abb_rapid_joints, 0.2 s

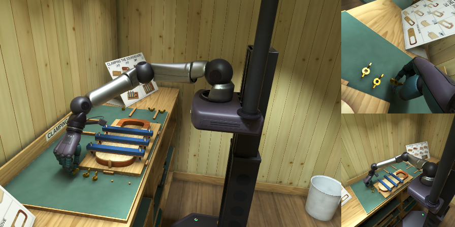R joints 16 98 81 74 -75 46 -35, 565 320 48, 0 0 -100, 10 100 0, 4, tips 16 34 124, 15 61 125, 7 45 63, -10 43 56, -22 42 51. Torso joints 839. Base. Camera 125 1067 647, 11 -91 -41, -99 -14 5
MoveAbsJ [15.5,98.3,80.9,74.0,-75.3,46.3,-34.6], vmax, fine, tool0;
g_MoveTo 4.2;
Set_thumb [15.8,33.7,123.9];
Set_index [15.4,61.1,125.3];
Set_middle [6.5,44.7,62.6];
Set_ring [-10.0,42.8,55.9];
Set_little [-22.0,41.9,50.9];
Set_torso [838.6];
Set_base [0.0,0.0,0.0];

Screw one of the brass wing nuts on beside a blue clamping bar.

MoveAbsJ [19.5,91.6,80.1,82.5,-80.1,43.9,-17.0], vmax, fine, tool0;
g_MoveTo 0.0;
Set_thumb [16.8,41.7,121.9];
Set_index [16.8,51.4,122.1];
Set_middle [6.4,44.5,62.9];
Set_ring [-10.1,43.1,55.8];
Set_little [-21.6,41.9,50.7];
Set_torso [839.5];
